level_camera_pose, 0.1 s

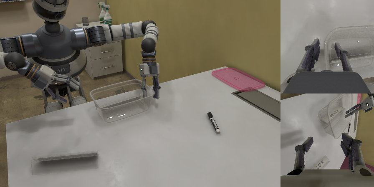R -291 483 822, 74 66 12, 66 -75 0, 84. L 46 560 934, 4 90 -43, -89 -17 -43, 46. Camera 625, 0 51 86, 100 0 0
R427621455574566512566425500084 L511640484504590457411483457046

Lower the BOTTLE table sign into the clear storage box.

R426621447572569507568429483084 L512637485505590457411484457046
